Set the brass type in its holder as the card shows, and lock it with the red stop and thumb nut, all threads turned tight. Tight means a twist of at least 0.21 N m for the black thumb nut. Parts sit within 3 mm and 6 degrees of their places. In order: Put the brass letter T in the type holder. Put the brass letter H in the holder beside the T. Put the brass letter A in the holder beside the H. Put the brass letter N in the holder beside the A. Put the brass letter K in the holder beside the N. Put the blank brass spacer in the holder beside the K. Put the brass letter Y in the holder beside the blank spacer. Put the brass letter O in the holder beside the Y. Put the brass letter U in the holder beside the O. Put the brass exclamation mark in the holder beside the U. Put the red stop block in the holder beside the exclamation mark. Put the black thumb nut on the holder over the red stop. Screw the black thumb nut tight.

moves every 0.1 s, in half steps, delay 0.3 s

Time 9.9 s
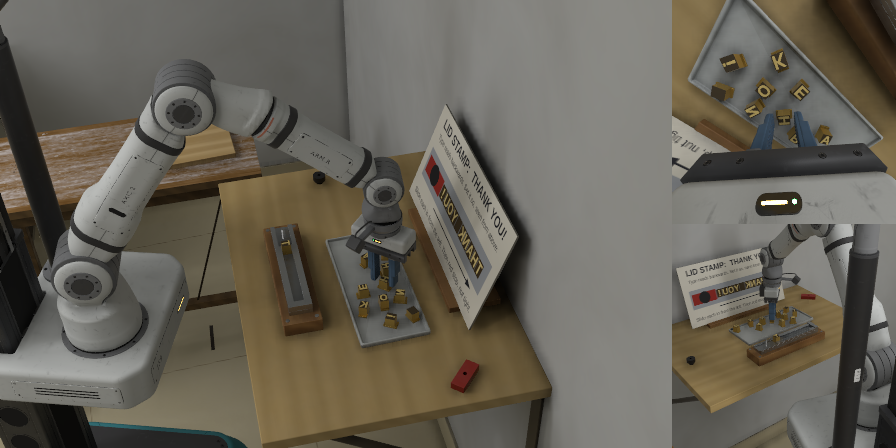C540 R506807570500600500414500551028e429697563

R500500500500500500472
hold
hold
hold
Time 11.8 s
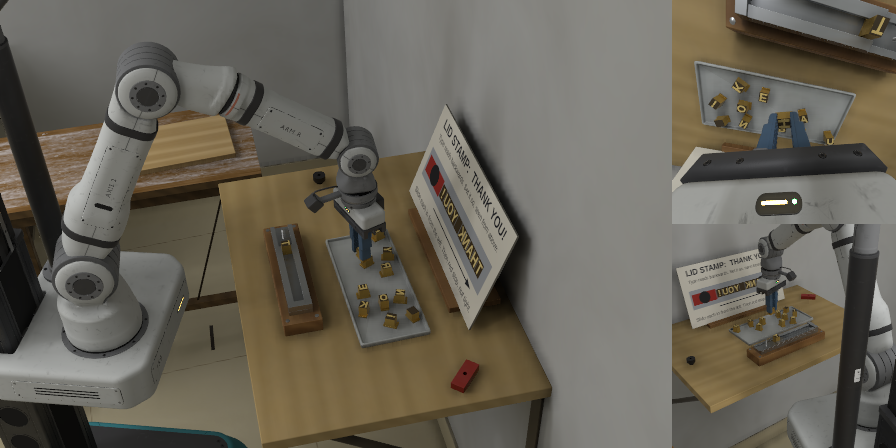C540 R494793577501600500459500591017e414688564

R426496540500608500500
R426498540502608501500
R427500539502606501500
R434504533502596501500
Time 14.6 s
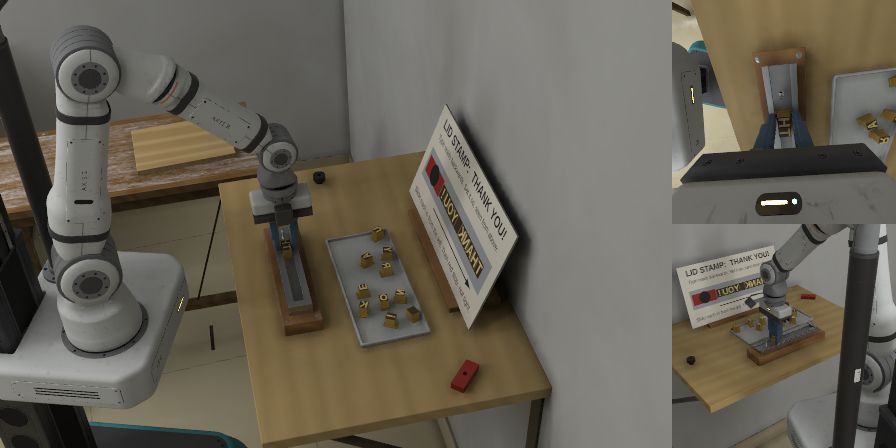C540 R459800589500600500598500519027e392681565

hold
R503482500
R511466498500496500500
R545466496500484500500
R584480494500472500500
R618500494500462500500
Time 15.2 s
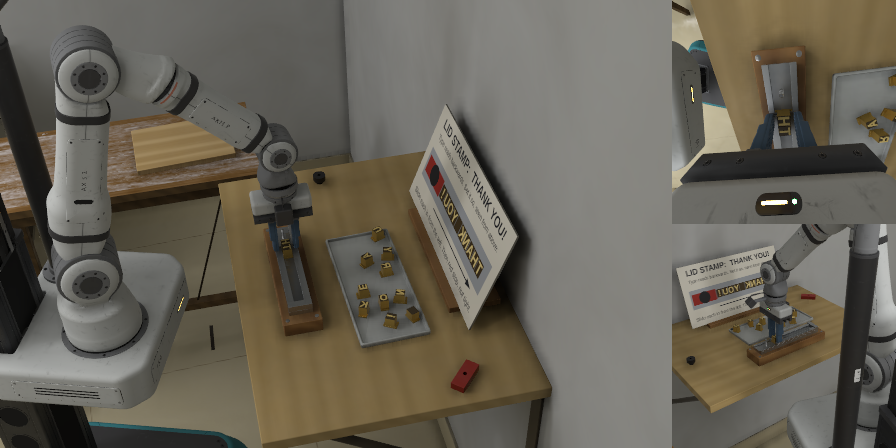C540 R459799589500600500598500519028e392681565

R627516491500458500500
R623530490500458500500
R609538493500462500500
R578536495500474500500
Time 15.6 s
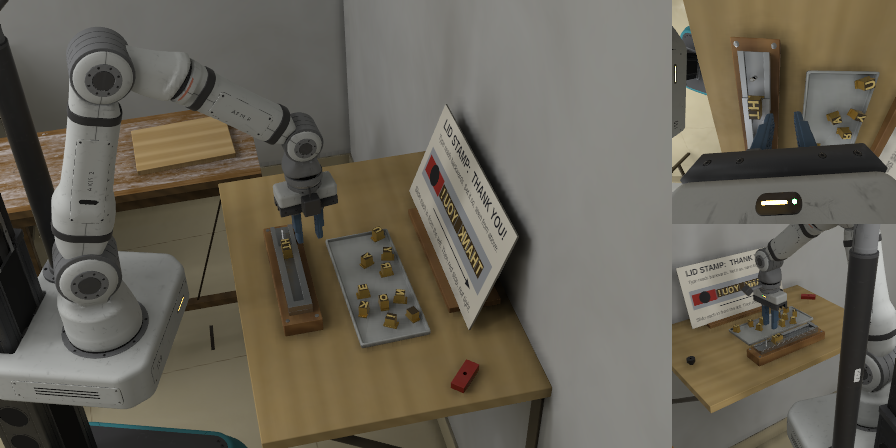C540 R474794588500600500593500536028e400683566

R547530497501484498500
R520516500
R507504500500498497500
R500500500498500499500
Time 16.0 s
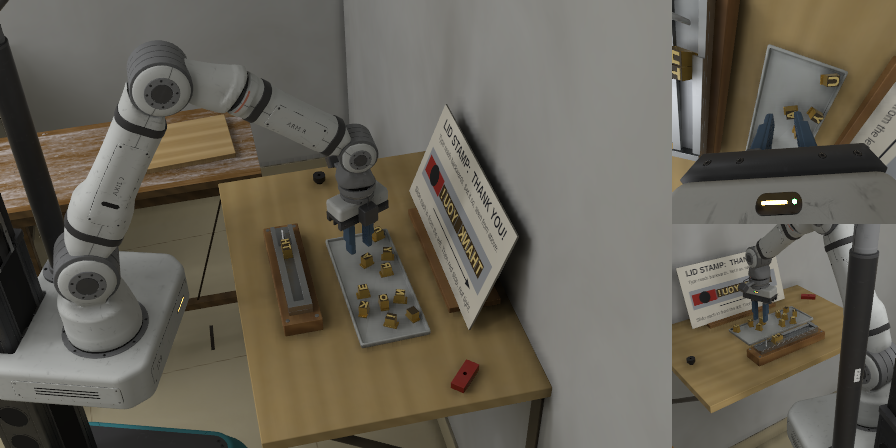C540 R496801587499600500581501559028e420692569

hold
R498502499
R499512502500502500500
R499524502
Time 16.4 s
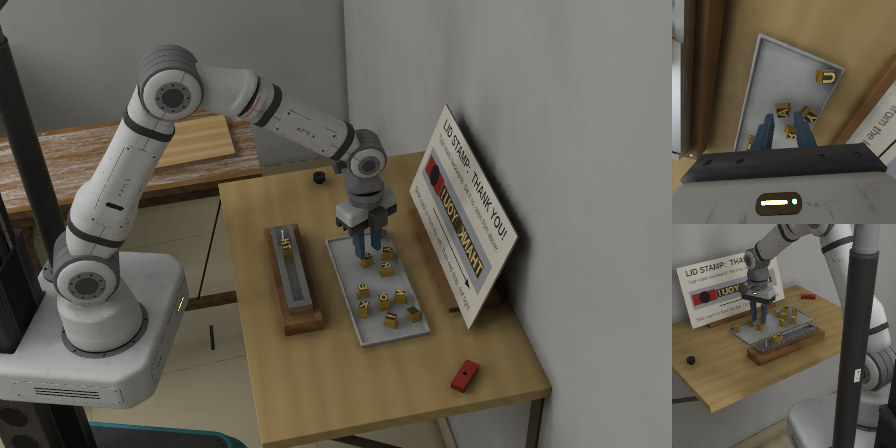C540 R499803587500600500579500561028e423693569

R499528502500502500500
R500522500
R498510499
R498504499
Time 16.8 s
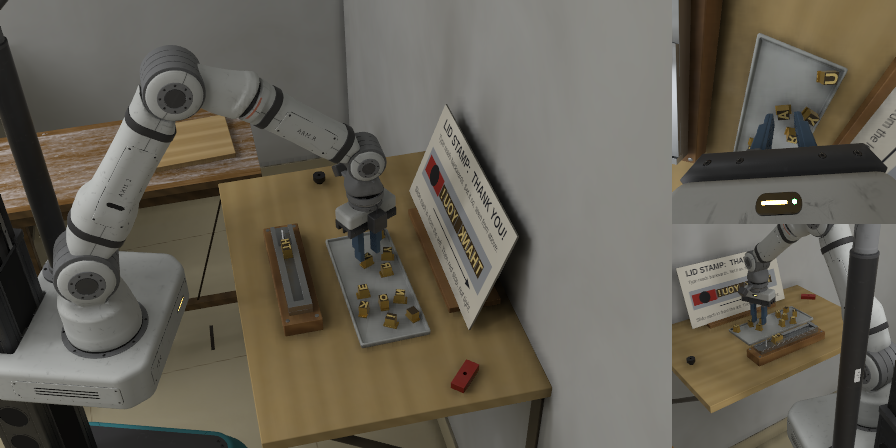C540 R499805587500600500580500561028e424694570

hold
R500500500500500500472
hold
hold
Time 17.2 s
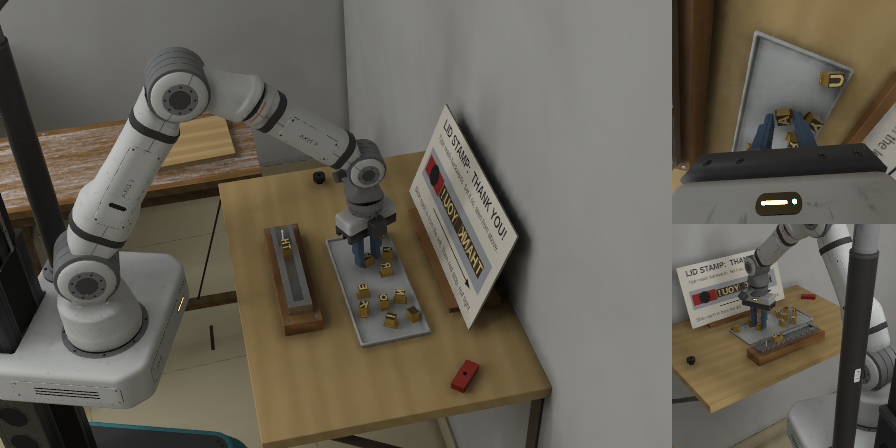C540 R498808587500600500580500560028e425695570

hold
hold
hold
hold
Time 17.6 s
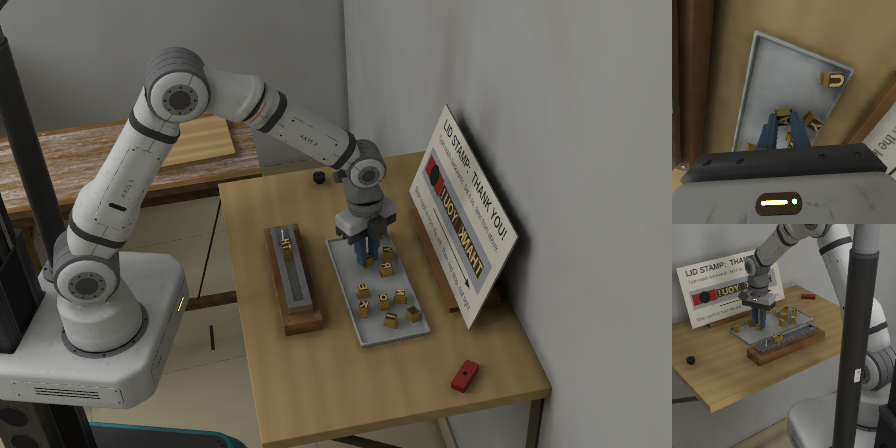C540 R498808587500600500580500560018e425695570

hold
R500480500
R497460500500496500500
R488442503500478500500
R474438506500452500500
R459446509500420500500
R446460510499398502500
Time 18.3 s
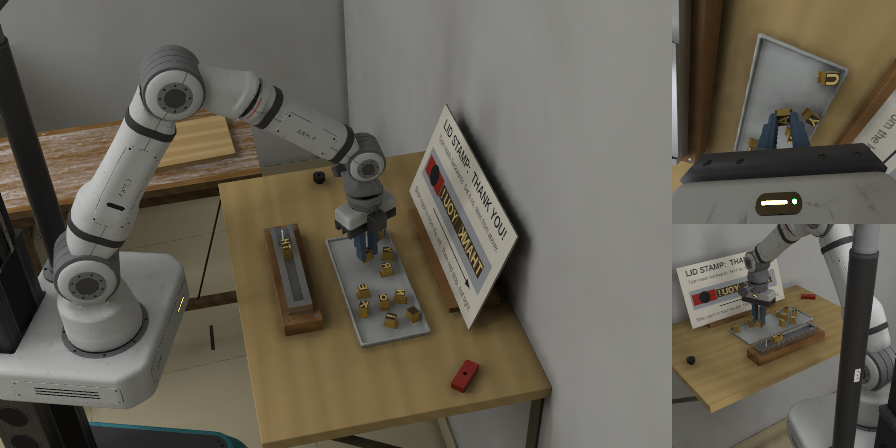C540 R498803587500600500578500562017e423694570

R439474513499388502500
R439482513499386502500
R439488513500384500500
R441490514500384500500
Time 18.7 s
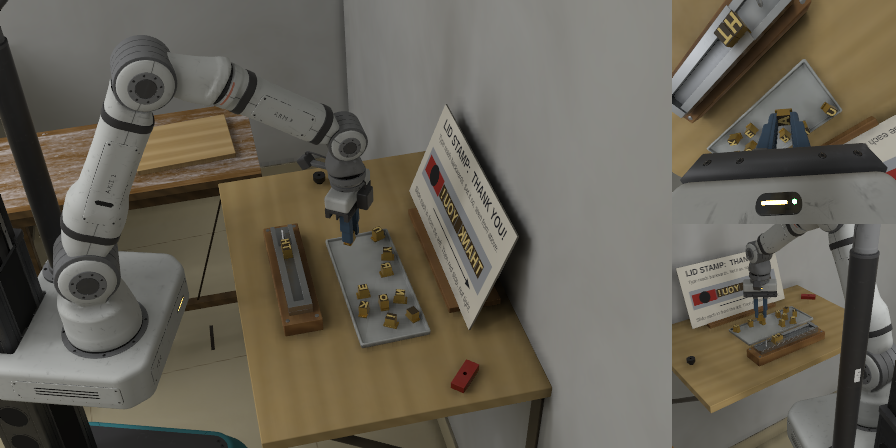C540 R489793589500600500531500595017e413688568

R439494513499384502500
R439496513499384502500
R439498513499384502500
R442500512500386500500
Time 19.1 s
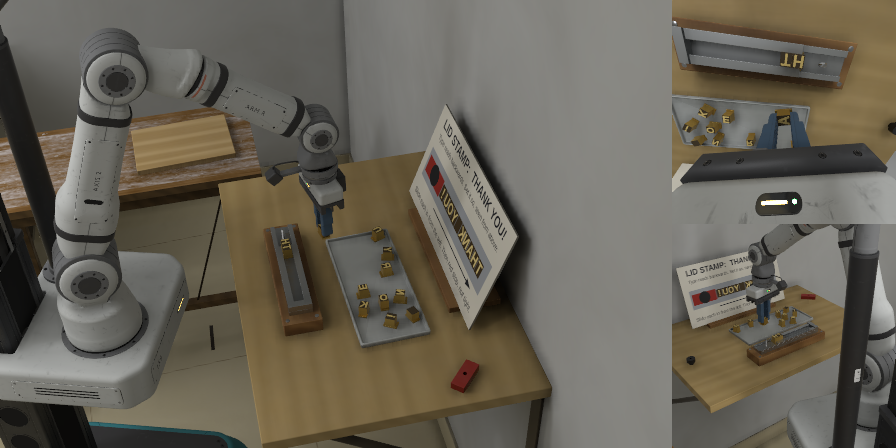C540 R477791591501600500451500587017e402684567

R445504512500394500500
R451506509499408502500
R465506507499432502500
R479506505502456501500
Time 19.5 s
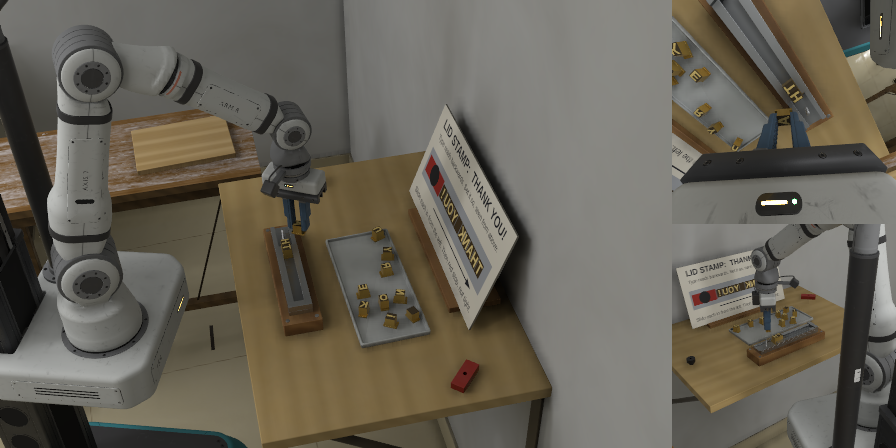C540 R464791594501600500403501525017e393681566

R490504503502480501500
R497500500500494500500
hold
hold
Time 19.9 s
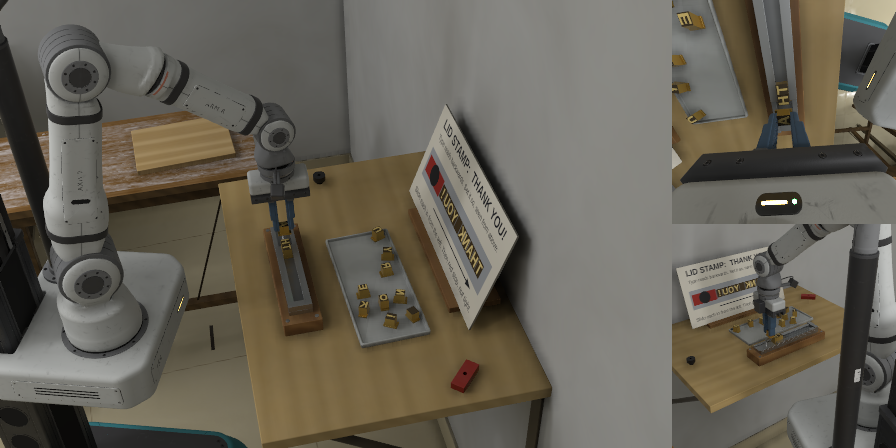C540 R458792595500600500402500481017e388680565

R498512499
R498522499
R500528500
R502526501
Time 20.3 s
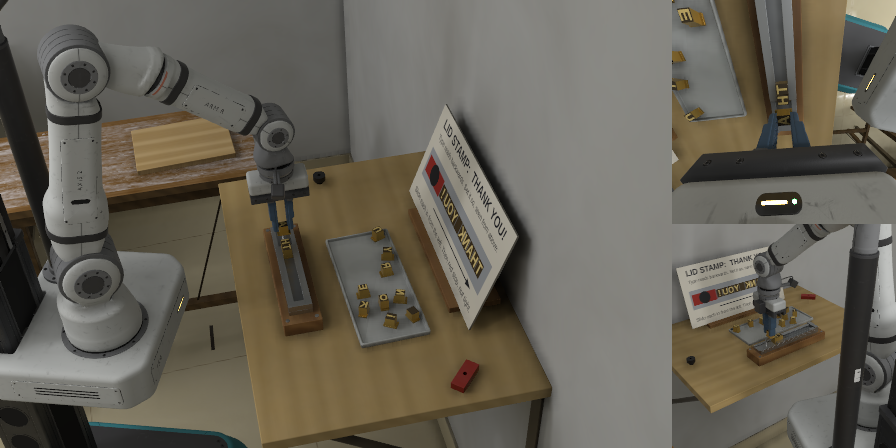C540 R458792595500600500402500481017e388680565

R500522500
R498516499
R500508497
R502504494
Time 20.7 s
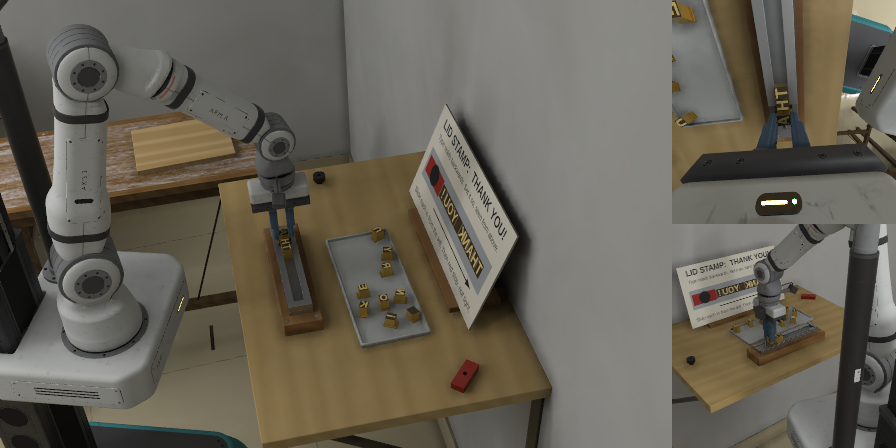C540 R458798595500600500402500481017e391681566

R503502482
R504502474
R506502472
R505502476500500500510
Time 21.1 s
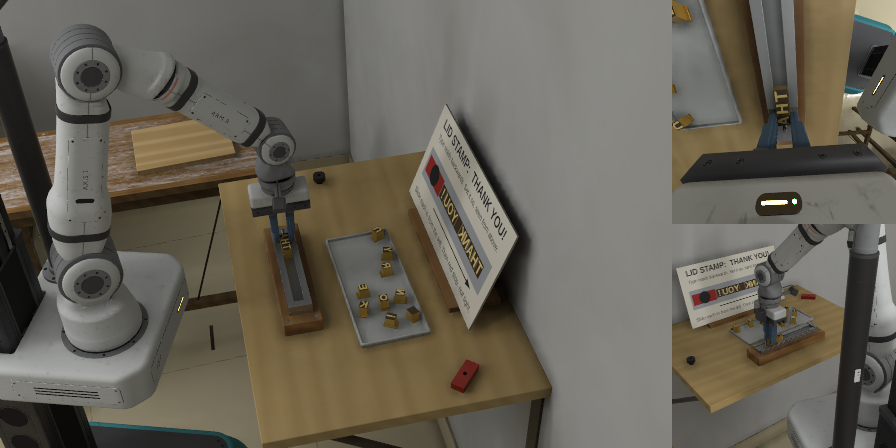C540 R458799594500600500402500481017e392681567

R502500484500500500505
hold
hold
hold
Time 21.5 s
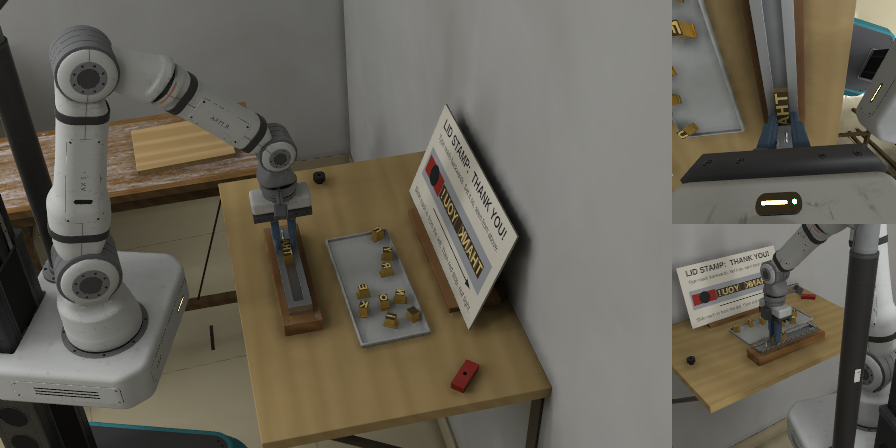C540 R459799589500600501402500481018e392681565

hold
R500482500
R506466499
R528464486500504500500
R556476471499510502500
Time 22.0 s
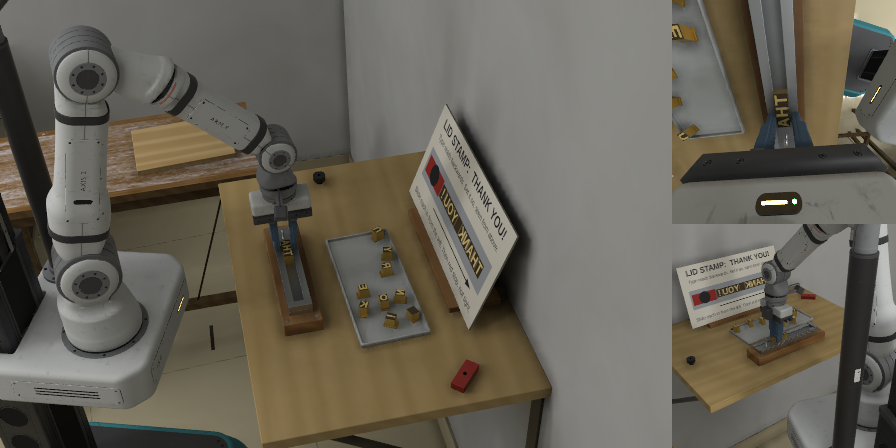C540 R459799589500600501402500481022e392681565

R586490456499516502500
R605500448500518500500
R613508443498520499500
R614514442498520499500
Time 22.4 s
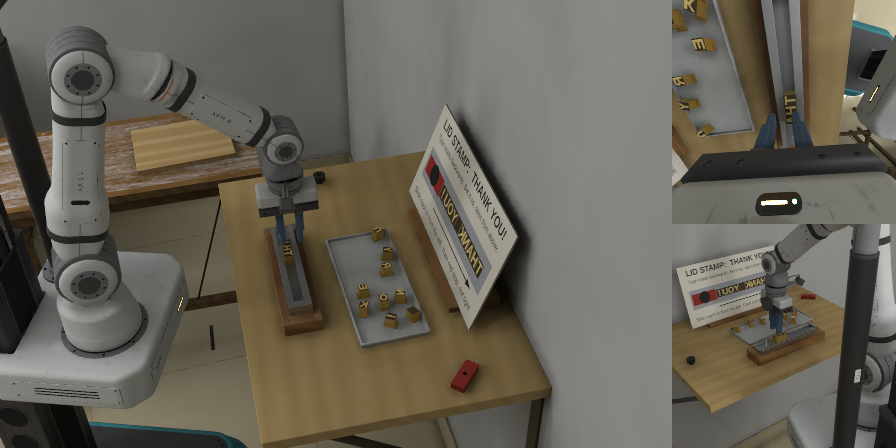C540 R464793586500600500401500484022e392681564

R614520442498520499500
R611524442500520500500
R603528446501520498500
R590530454500516497500
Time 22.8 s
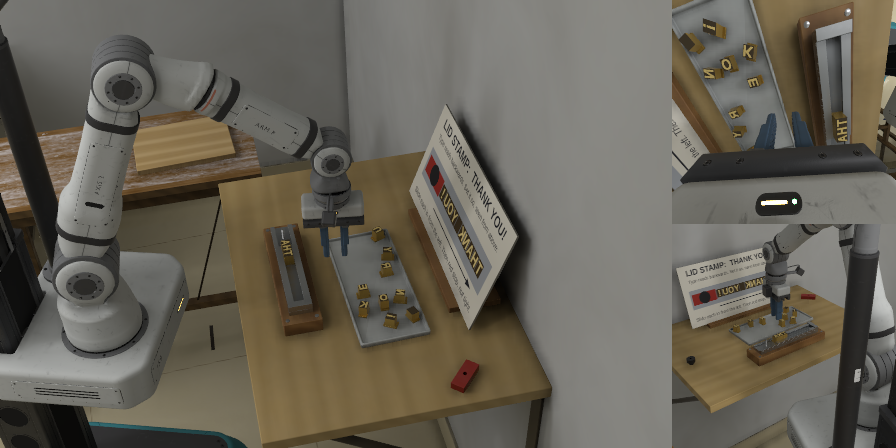C540 R486794576500600500400500497022e409686564

R565528468498512499500
R541522481498508499500
R517512490
hold
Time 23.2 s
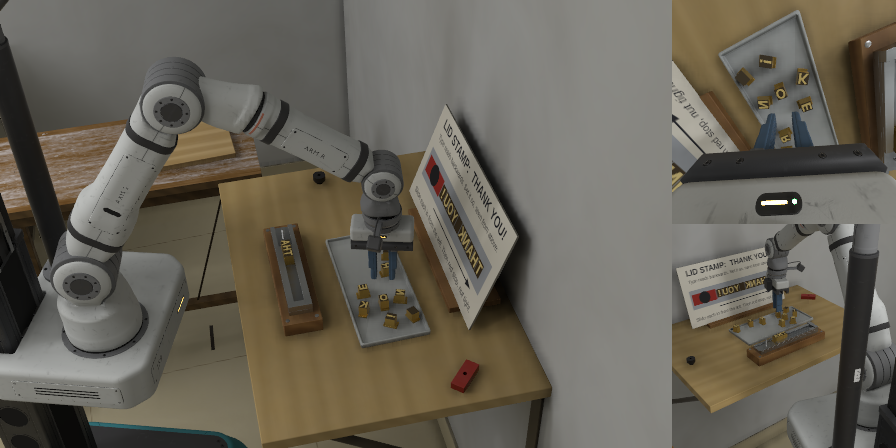C540 R508800565499600501401499511022e427695560

R499500502
hold
hold
hold
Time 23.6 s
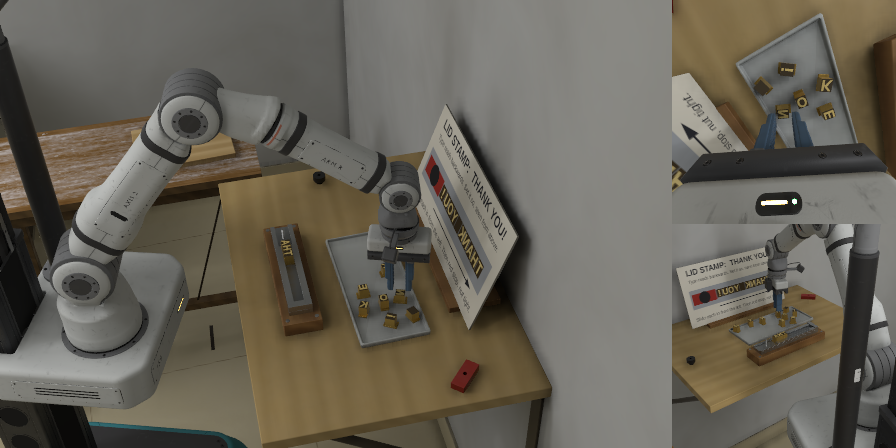C540 R513803562500600500401500514022e432699559

R500512500
R503526500
R503530500
R500522500
hold
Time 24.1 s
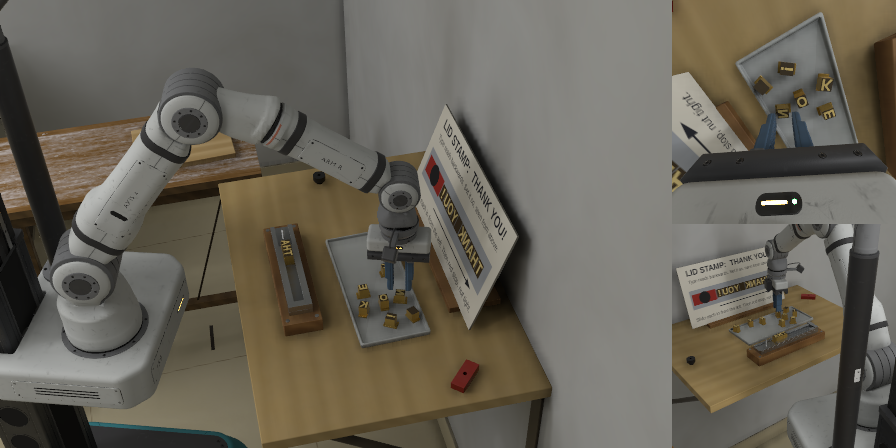C540 R513803562500600500401500514022e432699560

R500502500
R500500500
R500500500500502500478
hold
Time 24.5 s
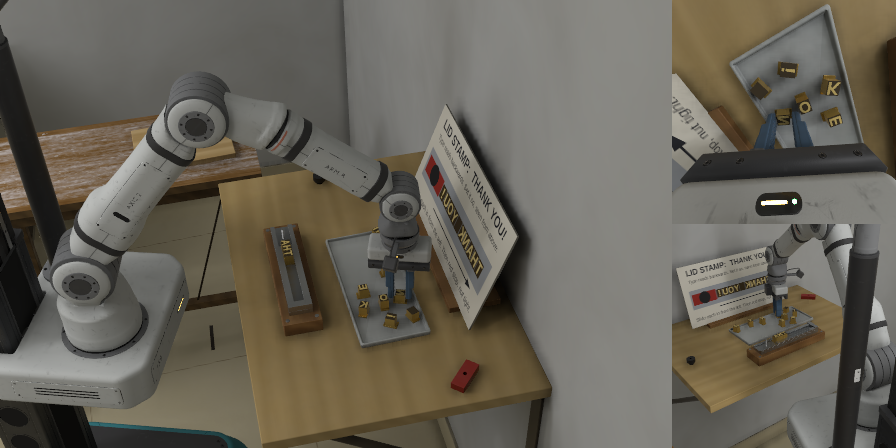C540 R513808562500600500401500514022e434700560

hold
hold
hold
hold
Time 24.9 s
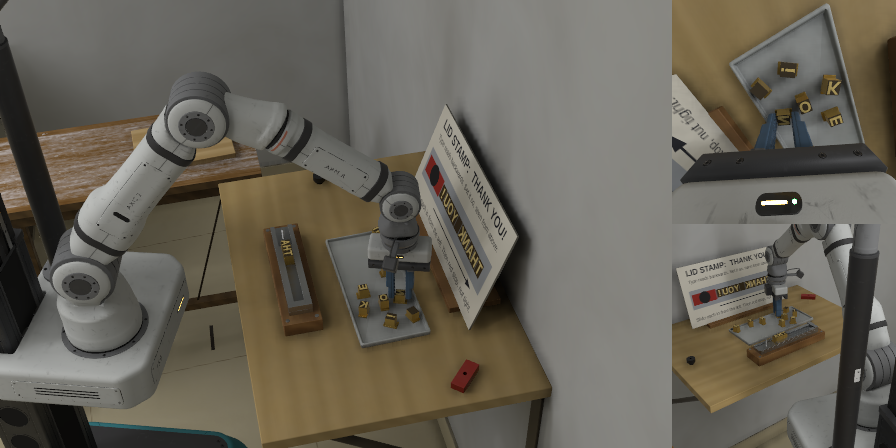C540 R513808562500600500401500515018e434700560

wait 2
R500480500
R496458502500498500500
R474436516500494500500
R447430533500490500500
R419440550500486500500
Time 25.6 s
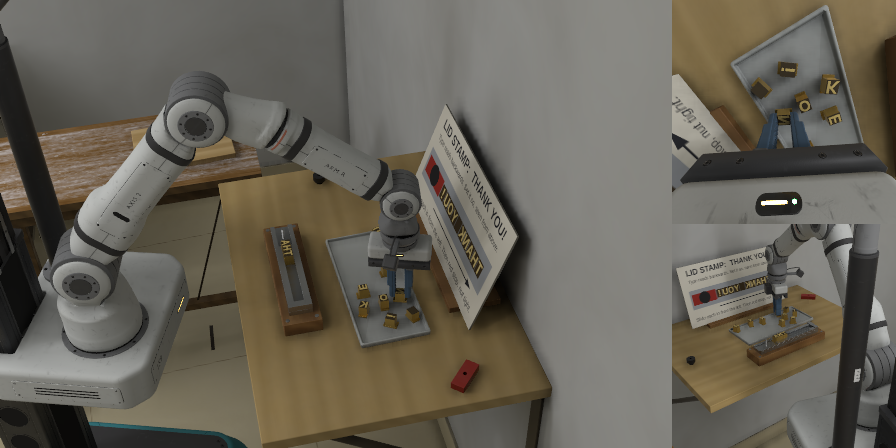C540 R513806562500600500401500515017e434700560

R398458562500482500500
R387476567502480501500
R383484569502480501500
R385490570500480503500
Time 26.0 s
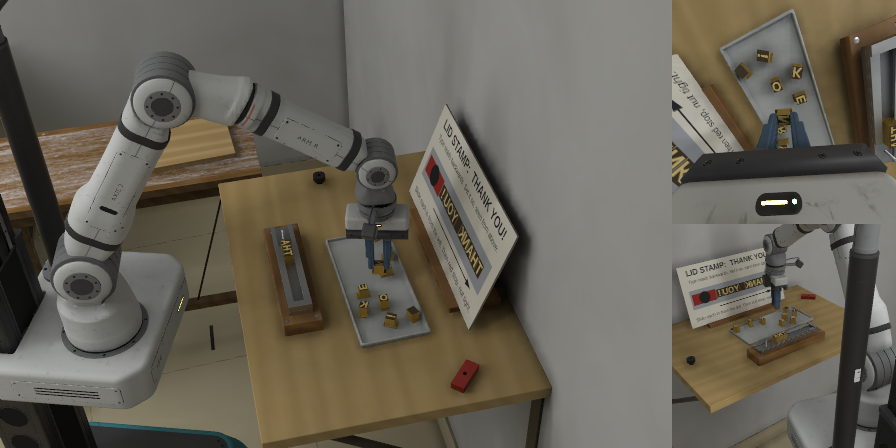C540 R501794570500600500400501507017e422692562

R384496571499480502500
R389502568500480500500
R399506560502482501500
R427508546502488501500
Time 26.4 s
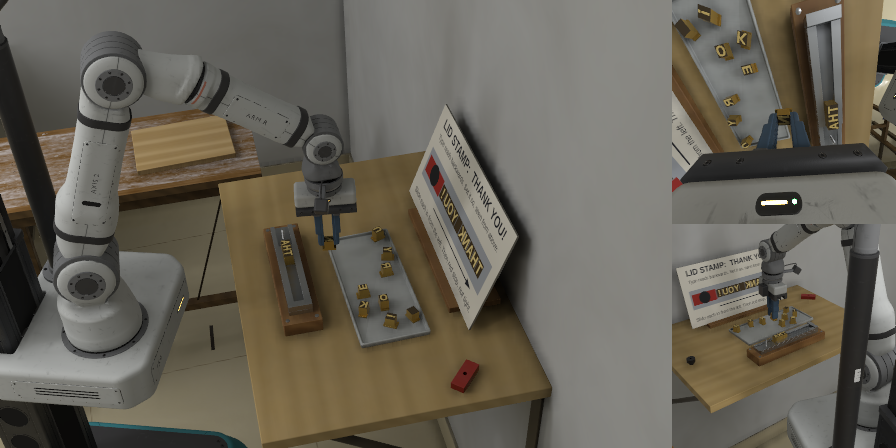C540 R478791583500600500400500493017e403684565

R454508529500492503500
R478504514
hold
hold
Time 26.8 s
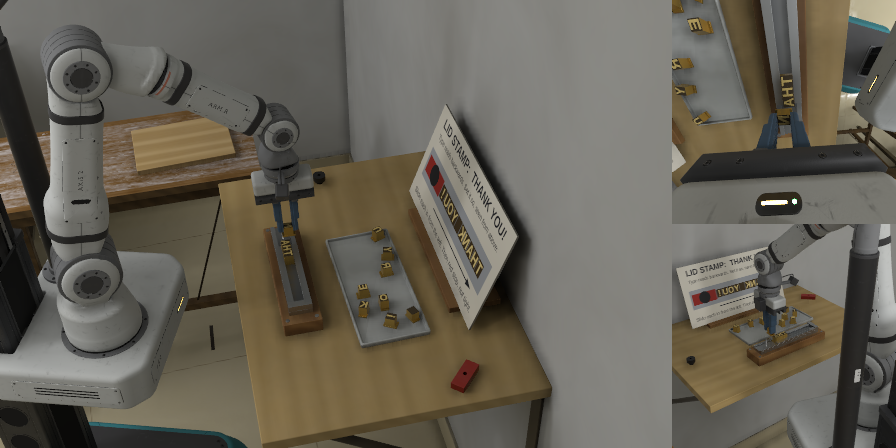C540 R459792594500600500402500482017e389680565

hold
R501512498
R501524498
R500530500
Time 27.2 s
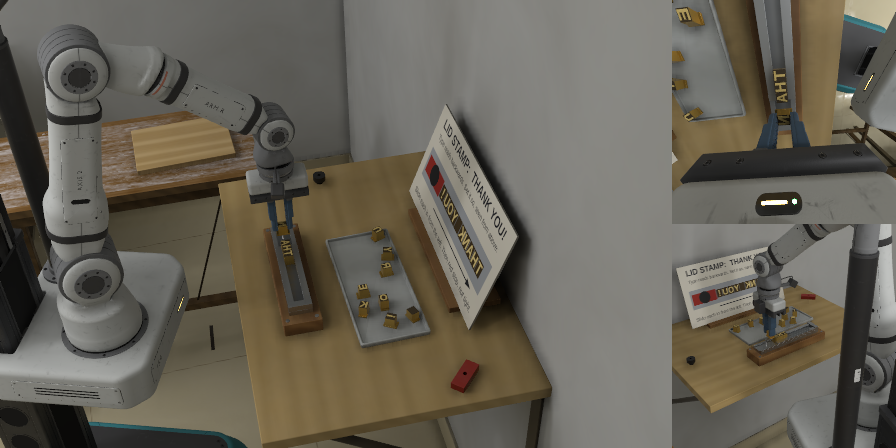C540 R457792595500600500402500481017e388680565

R500526500
R500520500
R500516500
R501508498
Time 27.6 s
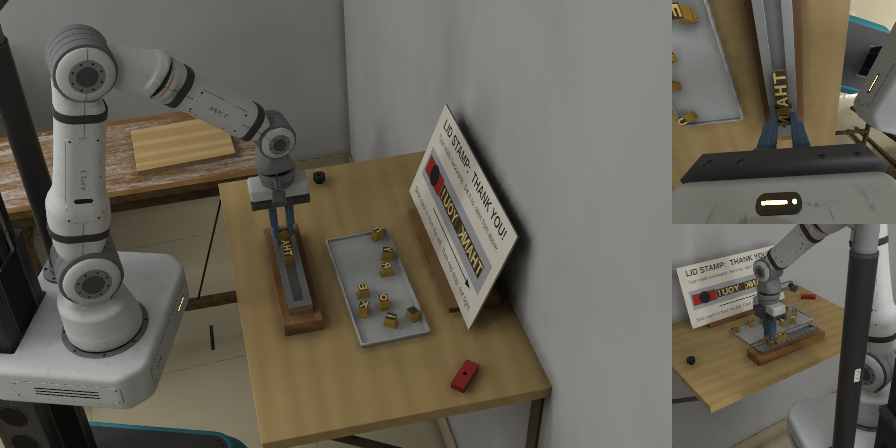C540 R458797595500600500402499481017e390681566

R500504493
R503502482
R503502475
R504502474
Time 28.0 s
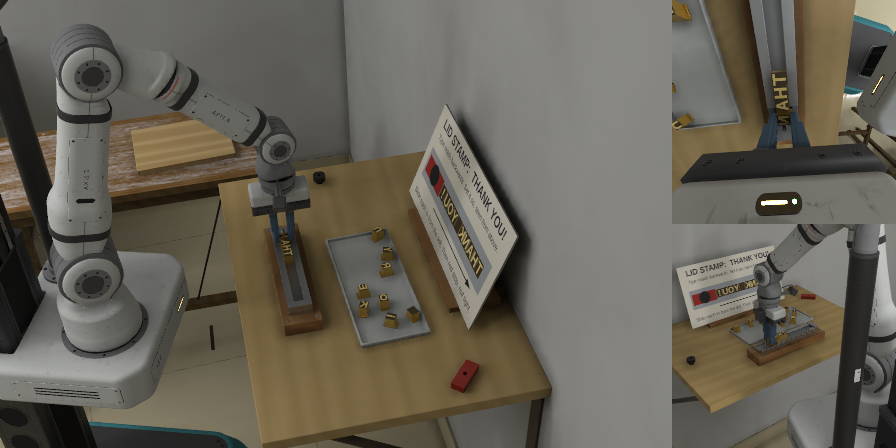C540 R458799595500600500402500481017e392681567

R505502476500500500511
R502502484
hold
hold
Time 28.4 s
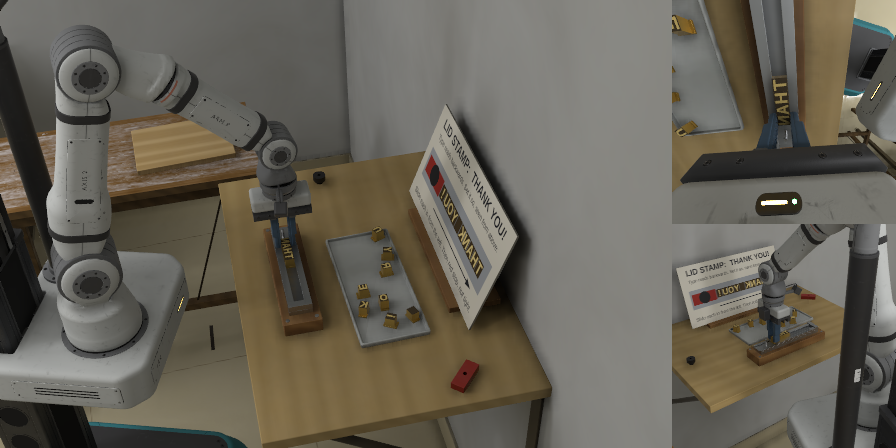C540 R459799591500600500402500481017e392681566

hold
hold
R501482498
R505468496500506500500
R516462485500526500500
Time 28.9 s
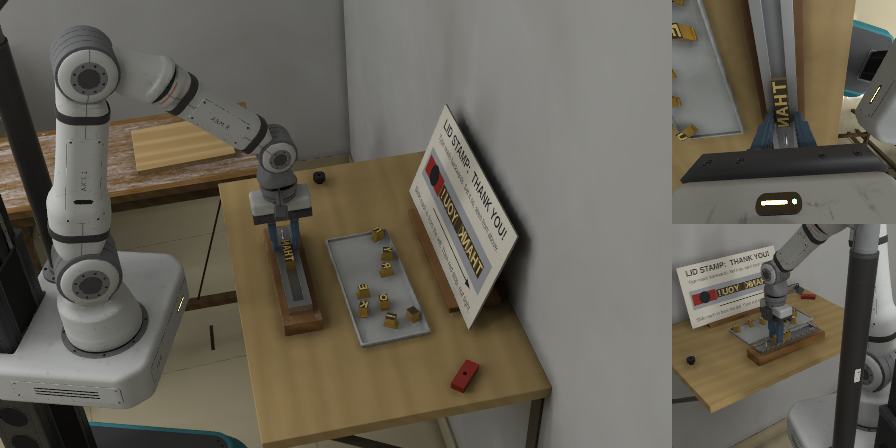C540 R459800589500600500402500481028e392681565

R532468469500552500500
R550478452500578500500
R559492442500596500500
R565504438500604500500
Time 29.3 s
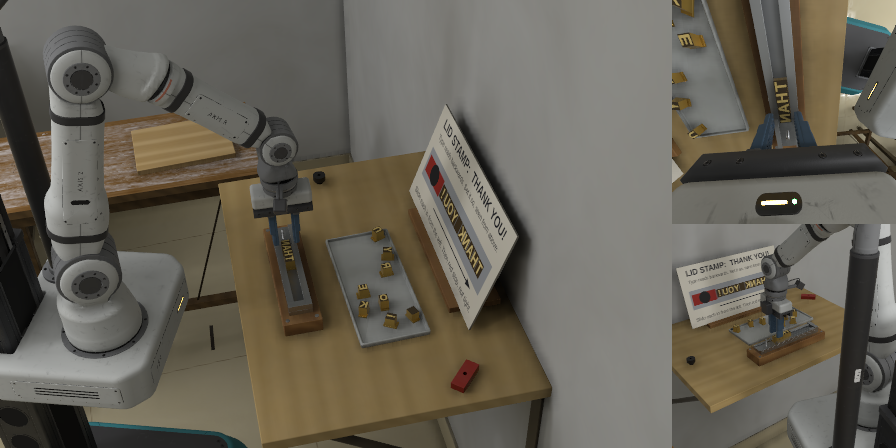C540 R460795588500600500401500488028e390680564

R566510437500606500500
R566514437498606499500
R566518437498604499500
R565524438498604499500
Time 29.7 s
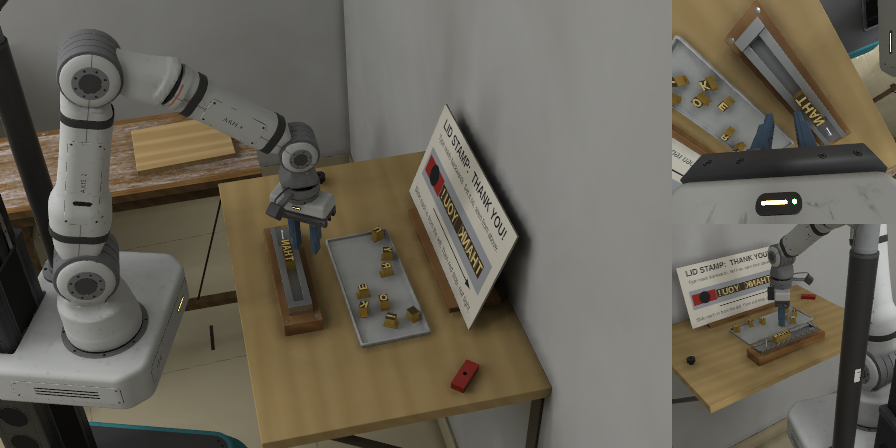C540 R472792577500600501413499549028e396682562

R561528440500600500500
R553530447500588500500
R543528457500572500500
R530522472498550499500
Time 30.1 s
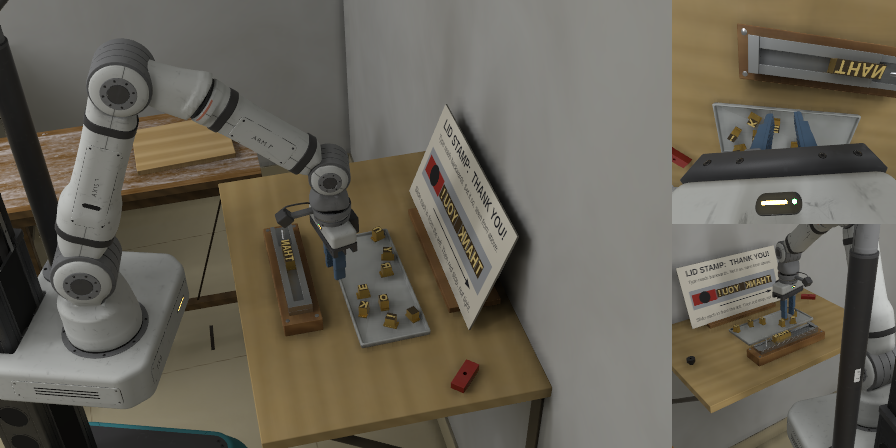C540 R485796564500600500469500595028e408685560

R517516483498530499500
R507510493
hold
R500500500501500498500
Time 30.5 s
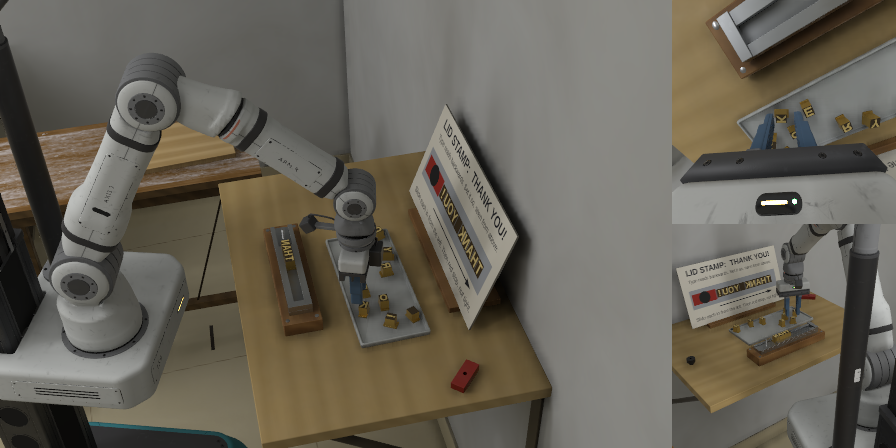C540 R495802555499600500521500598028e418690557

hold
hold
R499512502500498500500
R499526502
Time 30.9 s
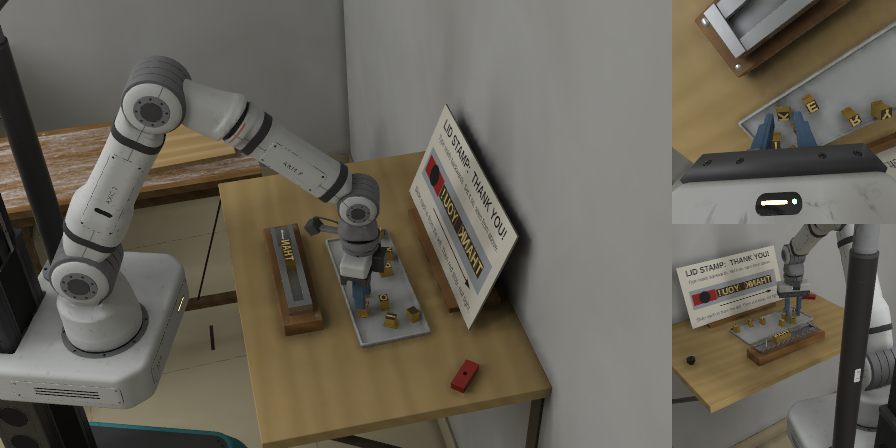C540 R496803555500600500526500596028e420691556

R498528499
R501522498
hold
R500504500
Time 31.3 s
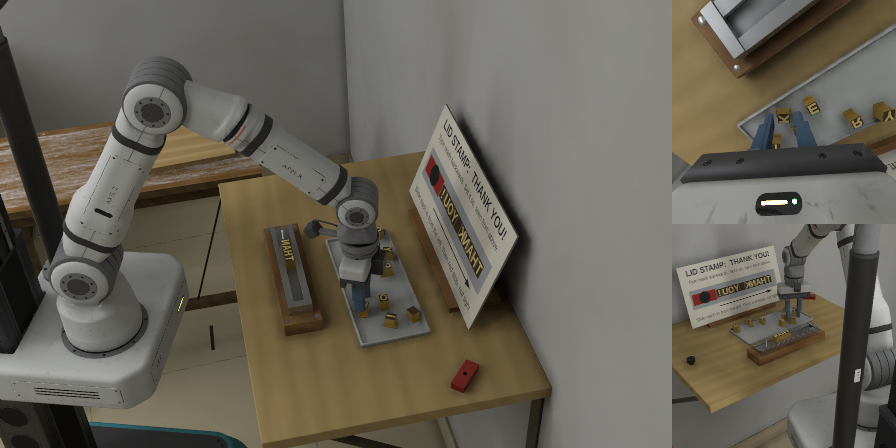C540 R495805555500600500526500597028e421691556

hold
R499500502500498500472
R500500500
hold
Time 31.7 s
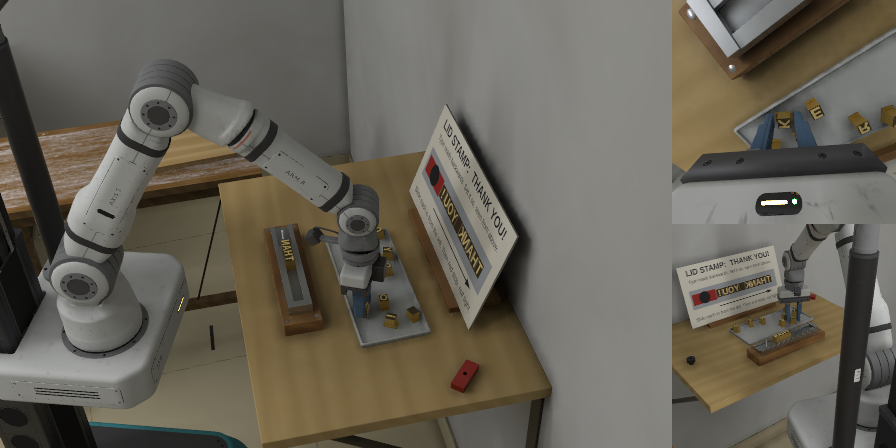C540 R495808554500600500526500597028e422692556

hold
hold
hold
hold
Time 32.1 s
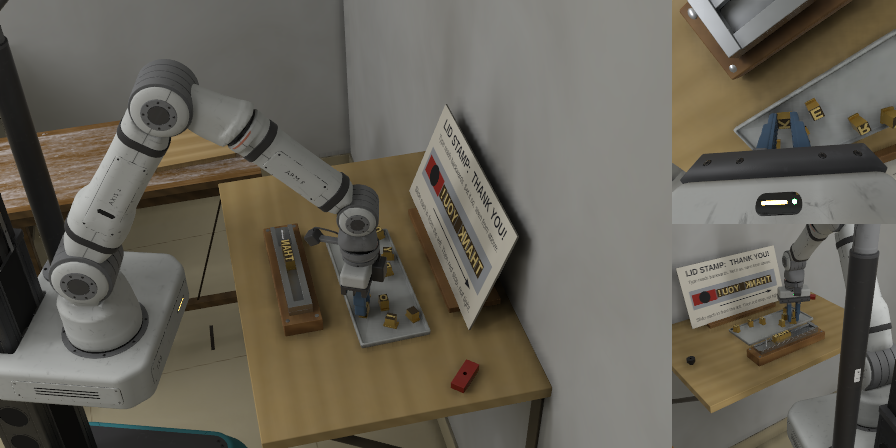C540 R495808554500600500525500597017e422692556

hold
R500480500
R498460503500502500500
R487436515500512500500
R472424532500524500500
R449432557500544500500
R429452577500560500500
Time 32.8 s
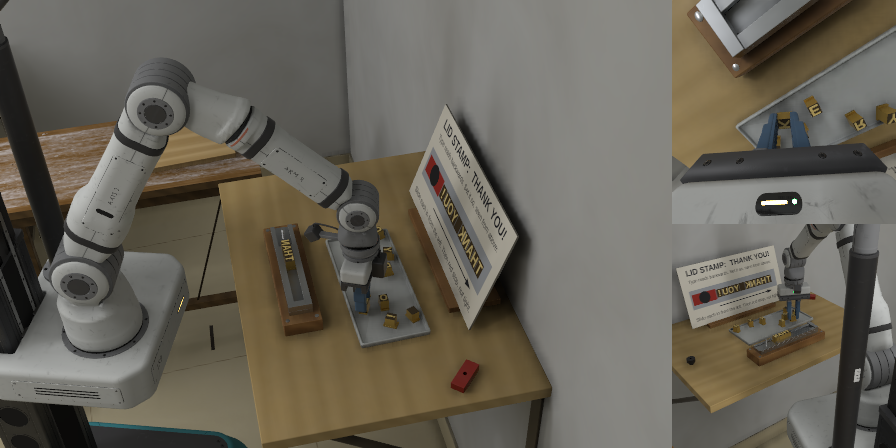C540 R495805554500600500525500597017e420691556

R417472591500570500500
R415484594502572501500
R415494594502574501500
R416502592502572501500
